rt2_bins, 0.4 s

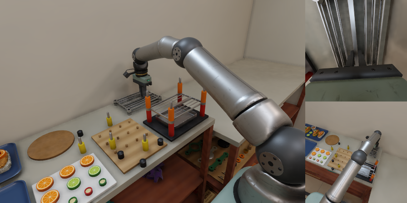R 732 -136 30, 0 0 -100, 100 -2 0, 11. Base. Camera 0 391 471, 69 -55 -47, -65 -76 -5

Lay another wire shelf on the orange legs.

0 123 127 181 128 128 128 254 128 128 128
